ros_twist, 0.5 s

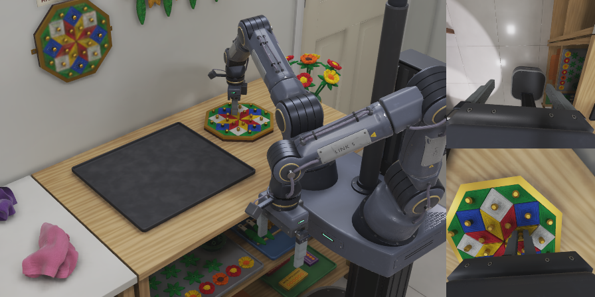R -115 -731 34, 0 0 -100, -66 -75 0, 11. L 422 140 280, 0 0 -100, 0 -100 0, 110. Base. Camera 1109 868 1189, -49 -67 -55, -81 59 0

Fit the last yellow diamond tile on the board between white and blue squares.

right_twist: {linear: {x: 0.000, y: 0.000, z: 0.002}, angular: {x: 0.00, y: 0.00, z: 0.00}}
right_gripper: {position: 0.031}
left_twist: {linear: {x: 0.000, y: 0.000, z: 0.000}, angular: {x: 0.00, y: 0.00, z: 0.00}}
left_gripper: {position: 0.110}
cmd_vel: {linear: {x: 0.000, y: 0.000}, angular: {z: 0.000}}
